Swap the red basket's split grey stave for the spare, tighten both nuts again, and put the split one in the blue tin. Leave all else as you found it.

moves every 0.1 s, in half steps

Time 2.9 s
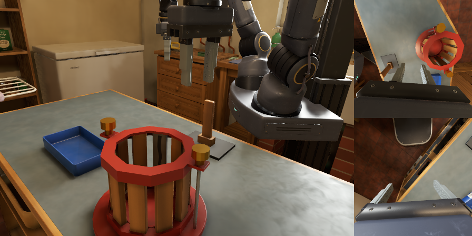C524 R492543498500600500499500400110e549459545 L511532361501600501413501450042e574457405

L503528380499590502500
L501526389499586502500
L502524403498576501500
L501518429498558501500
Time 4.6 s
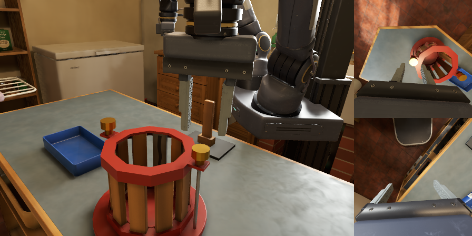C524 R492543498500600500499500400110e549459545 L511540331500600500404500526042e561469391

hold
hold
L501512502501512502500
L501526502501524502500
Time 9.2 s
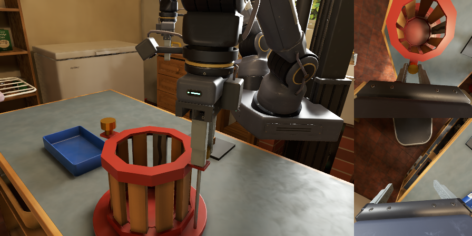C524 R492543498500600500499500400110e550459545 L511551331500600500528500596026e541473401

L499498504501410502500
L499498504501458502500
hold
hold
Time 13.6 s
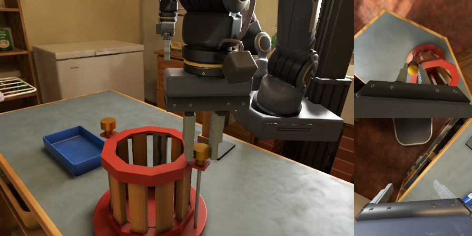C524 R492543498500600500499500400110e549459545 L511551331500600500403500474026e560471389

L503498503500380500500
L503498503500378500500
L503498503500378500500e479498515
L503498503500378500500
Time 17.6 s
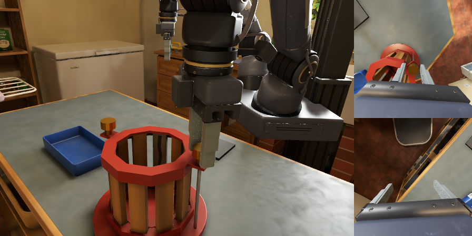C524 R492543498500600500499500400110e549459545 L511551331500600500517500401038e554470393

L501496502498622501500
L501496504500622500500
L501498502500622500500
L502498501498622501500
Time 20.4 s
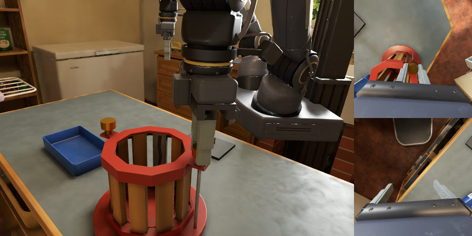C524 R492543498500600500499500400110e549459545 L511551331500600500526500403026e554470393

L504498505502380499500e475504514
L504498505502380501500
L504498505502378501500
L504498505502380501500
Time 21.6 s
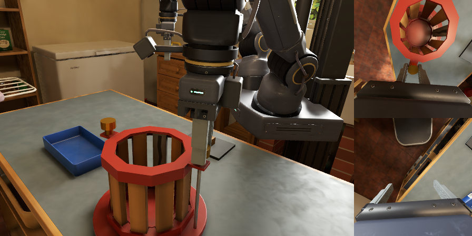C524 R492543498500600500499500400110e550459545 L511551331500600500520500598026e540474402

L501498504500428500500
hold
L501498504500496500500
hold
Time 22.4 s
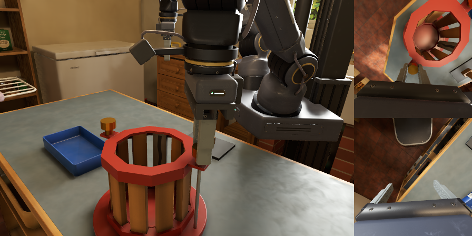C524 R492543498500600500499500400110e549459545 L511551331500600500493500600026e539474403

L501498504500600500500
L502498501500616500500
L504498501500620500500
L502498501500622500500
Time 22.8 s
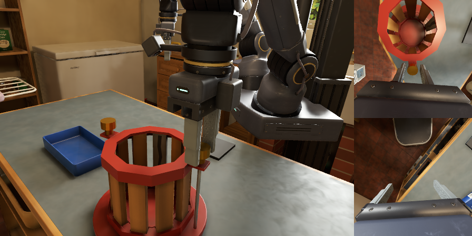C524 R492543498500600500499500400110e549459545 L511551331500600500567500574038e544472400

L502498501500622500500
L502498501500624500500
L501496502501620502500
L501496502501620502500
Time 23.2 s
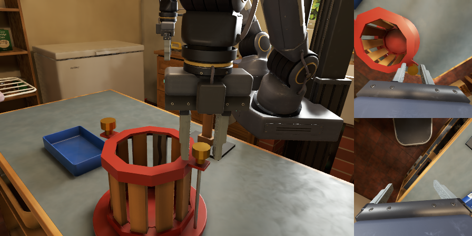C524 R492543498500600500499500400110e549459545 L511551331500600501600500494038e549471397

L502498501498622501500
L503498503498622501500
L503496503500622500500
L501498502500620500500
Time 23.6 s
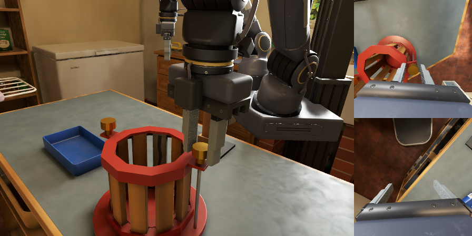C524 R492543498500600500499500400110e549459545 L511551331500600500558500418038e553470394

L501498502500622500500e508502491
L502498501498620501500
L503496503498620501500
L503496503500618500500
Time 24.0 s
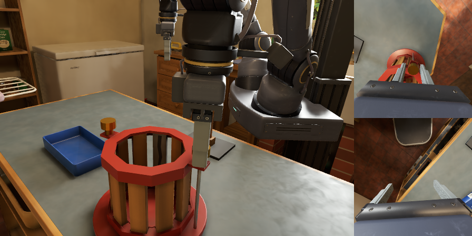C524 R492543498500600500499500400110e549459545 L511551331500600500472500404038e556470392

L501498502500620500500
L501500502500622500500
L502498501498622501500
L502496501498620501500
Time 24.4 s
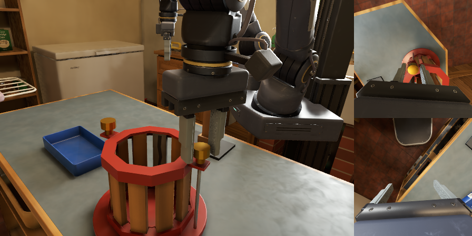C524 R492543498500600500499500400110e549459545 L511551331500600500408500461038e559470390

L502496501500622500500
L501498502500624500500
L501498502500612500500
L503498503500570500500
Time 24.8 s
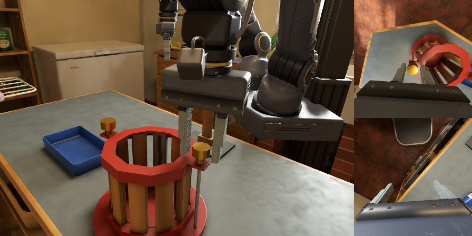C524 R492543498500600500499500400110e549459545 L511551331500600500411500546038e562471387

hold
L502498501501504502500
hold
hold
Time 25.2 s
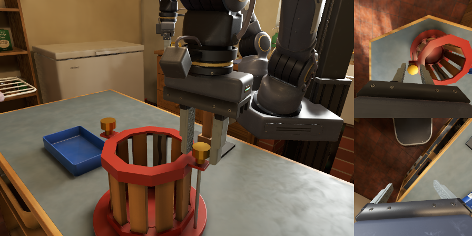C524 R492543498500600500499500400110e549459545 L511551331500600501417499556038e562471387

L501498502498494501478
L501498502498482501500
L503496503500442500500
L503496503502402499500
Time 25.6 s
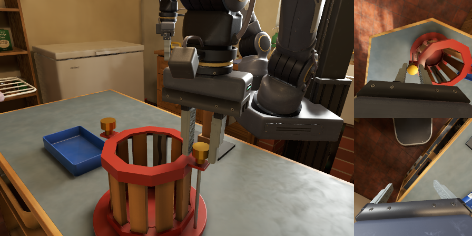C524 R492543498500600500499500400110e549459545 L511551331500600500408500540026e562471388

L501498504500382500500
L501498504500382500500
L501498504502378499500
L503498503502378499500
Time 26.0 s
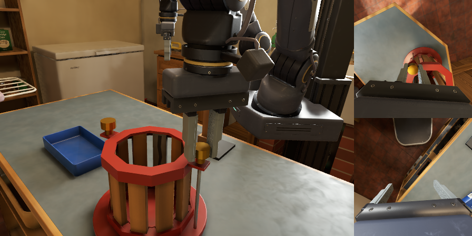C524 R492543498500600500499500400110e549459545 L511551331500600500411500454026e559470390

L503498503501380502500
L503498503501380502500e479500515
L503498503502378501500
L503498503502380499500
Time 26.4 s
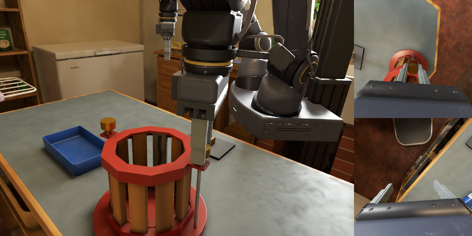C524 R492543498500600500499500400110e550459545 L511551331500600500479500402026e555470393

L503498503500380500500
L503498503500378500500
L504498505502380501500
L504498505502378501500
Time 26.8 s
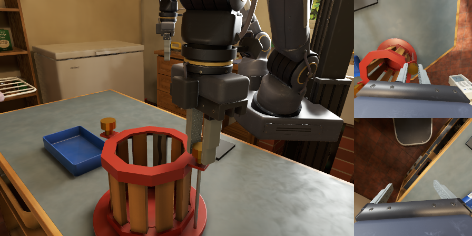C524 R492543498500600500499500400110e550459545 L511551331500600500563500422026e552470395

L504498505502378499500
L504498505502378499500
L504498505502378501500
L504498505501380502500
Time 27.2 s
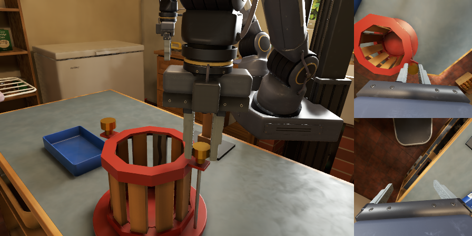C524 R492543498500600500499500400110e550459545 L511551331500600500600500500026e548471397

L504498505500378500500
L502498506502378501500
L502498506501380502500e471510513
L501498504500380500500
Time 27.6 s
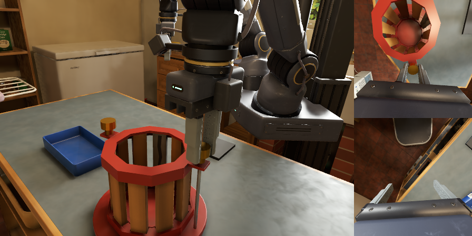C524 R492543498500600500499500400110e550459545 L511551331500600500562500579026e543472400

L501498504500380500500
L501498504500380500500
L503498503500378500500
L503498503500386500500
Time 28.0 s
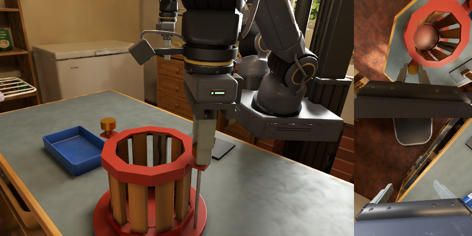C524 R492543498500600500499500400110e550459545 L511551331500600500478500598026e538475403

L503498503500430500500
hold
L503498503500496500500
hold
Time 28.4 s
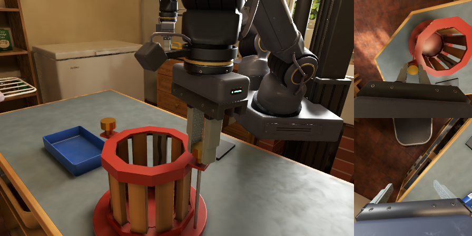C524 R492543498500600500499500400110e550459545 L511551331500600500449500586026e536476404

L501498504500502500512
L501498504500506500500
L501498504501520502500
L502498501500558500500
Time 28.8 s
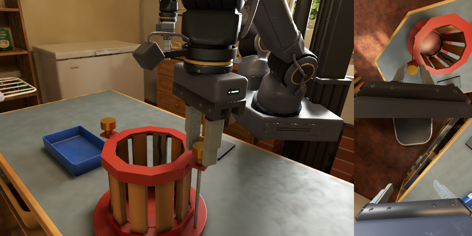C524 R492543498500600500499500400110e550459545 L511551331500600500459500591038e537475404

L504498501500598500500
L502498501500618500500
L502498501500622500500e519490488
L502496501498620501500
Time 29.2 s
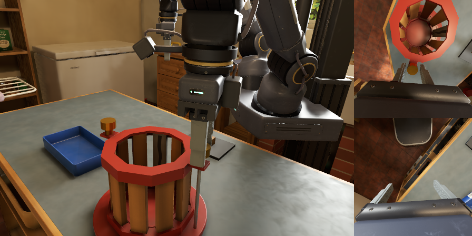C524 R492543498500600500499500400110e549459545 L511551331500600500541500591038e541473401

L501496502499622502500
L502498501500622500500
L502498501500620500500
L501498502500620500500
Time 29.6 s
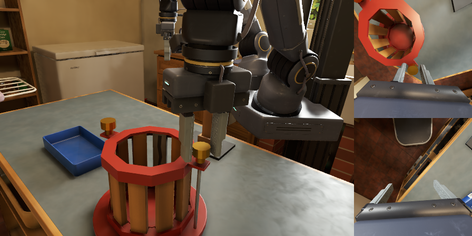C524 R492543498500600500499500400110e549459545 L511551331500600500597500526038e546471398

L502498501500620500500
L501496502500622500500
L501496504498622501500
L503498503498620501500
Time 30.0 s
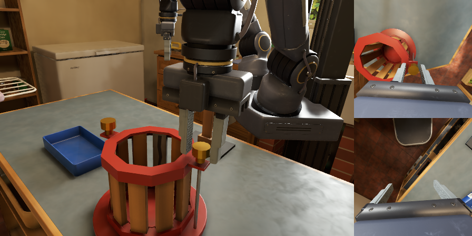C524 R492543498500600500499500400110e549459545 L511551331500600500580500440038e551470395

L503498503500618500500
L501498502500620500500
L501498502500622500500
L502496501500620500500e508502493
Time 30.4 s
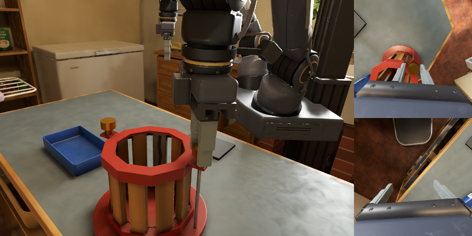C524 R492543498500600500499500400110e549459545 L511551331500600500504500400038e555470393

L502496501500620500500
L502498501498620501500
L502498501498622501500
L503498503500620500500
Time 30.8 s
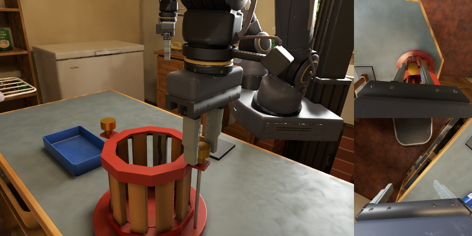C524 R492543498500600500499500400110e549459545 L511551331500600500425500434038e558470391

L501498504500620500500
L501498502500622500500
L502498501498620501500
L502498501498622501500
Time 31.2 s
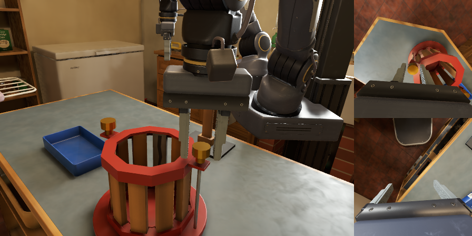C524 R492543498500600500499500400110e549459545 L511551331500600500402500518038e560470389

L502496501500612500500
L502496501500568500500
L501498502500526500500
hold
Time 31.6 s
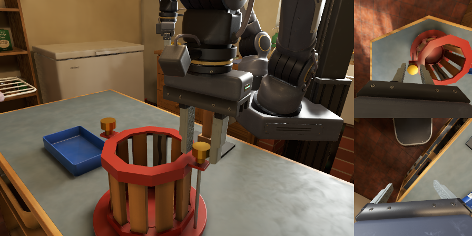C524 R492543498500600500499500400110e549459545 L511551331500600500418500557038e562471387

hold
L502498501501492502478
L502498501501480502500
L503498503500442500500
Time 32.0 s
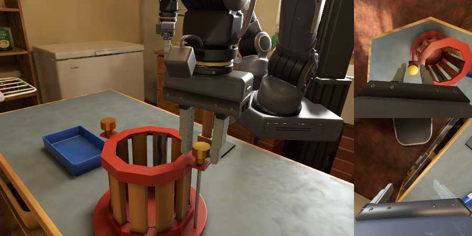C524 R492543498500600500499500400110e549459545 L511551331500600500412500547038e562471387

L503496503500402500500
L501496502500382500500
L501498502500378500500
L502498501500378500500
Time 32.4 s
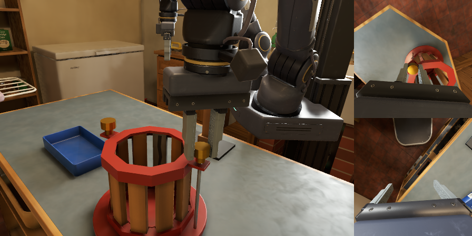C524 R492543498500600500499500400110e549459545 L511551331500600500407500464026e560470389

L502498501500378500500
L503498503500378500500
L503498503502378499500
L503498503502380499500
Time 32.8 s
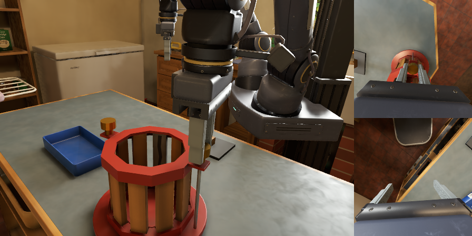C524 R492543498500600500499500400110e549459545 L511551331500600500470500405026e557470391

L503498503502376499500e477502515
L503498503502378499500
L504498505502380499500
L504498505502380501500
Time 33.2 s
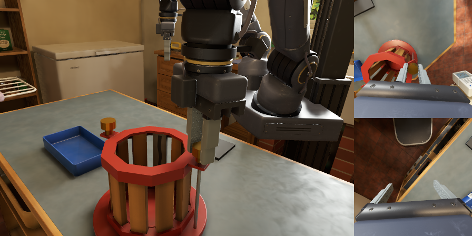C524 R492543498500600500499500400110e549459545 L511551331500600499556500417026e553470394

L504498505502378501500
L504498505502378501500
L504498505502378501500
L504498505502378501500
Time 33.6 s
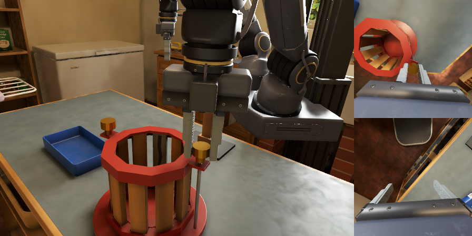C524 R492543498500600500499500400110e550459545 L511551331500600499600500492026e549470397

L502498506502380501500
L502498506501378502500
L502498506502376499500
L501498504502380499500e469512516
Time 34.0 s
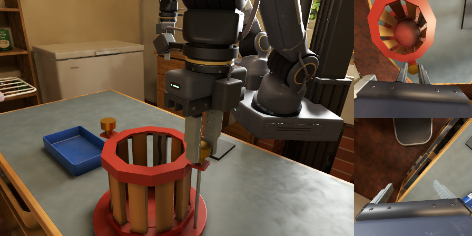C524 R492543498500600500499500400110e549459545 L511551331500600500569500573026e545471399

L501496504502378499500
L501496504500378500500
L501496504500376500500
L501496504500378500500
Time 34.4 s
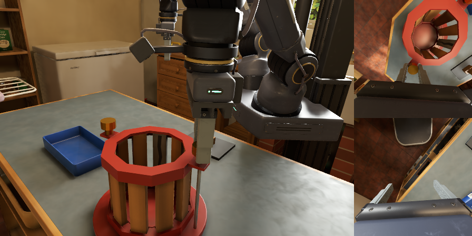C524 R492543498500600500499500400110e549459545 L511550331500600500485500599026e539474402

L501496504500390500500
L501496502500428500500
hold
hold
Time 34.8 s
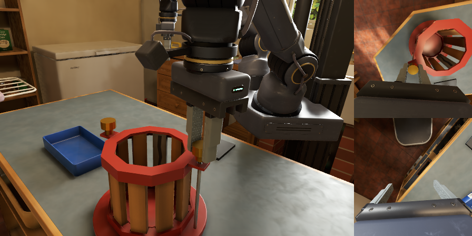C524 R492543498500600500499500400110e549459545 L511550331500600500446500584026e536476404

hold
L503474503
L505456511501502502500
L515466535501510502500
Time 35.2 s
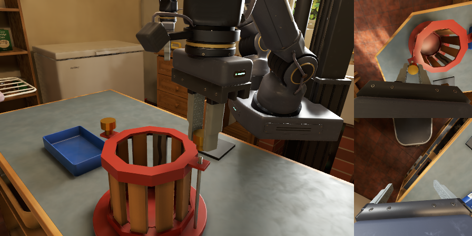C524 R492543498500600500499500400110e549459545 L511545333500600500447500585026e538474405

L524494559500520500500e525460547
L532530578498526501500
L535562588500528500500
L536582589500530500500
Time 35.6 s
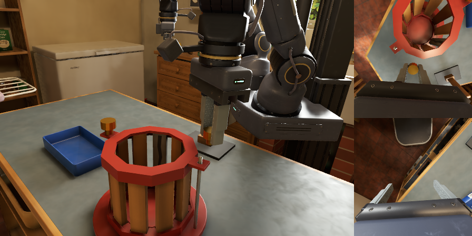C524 R492543498500600500499500400110e549459545 L518554349499600500464500593026e545465415

L535586586499530498500
L535588586500528500500
L534586584500526500500
L528576571500522500500
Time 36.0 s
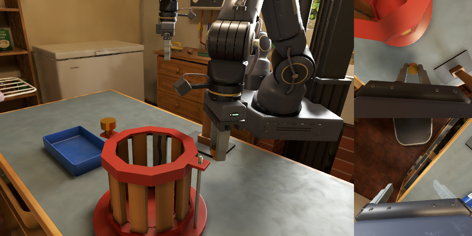C524 R492543498500600500499500400110e549459545 L524573366500600500484500599026e549461419

L521566556500518500500
L515556535500512500500
L508546519500506500500
L504536507
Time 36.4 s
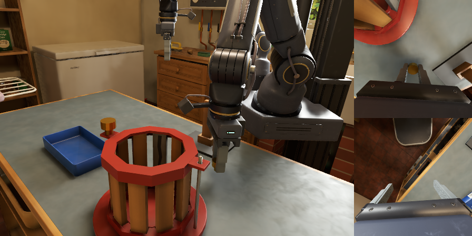C524 R492543498500600500499500400110e549459545 L527585373500600500491500600026e545463418

L503532503
L502518501
hold
hold
L501500502500500500516
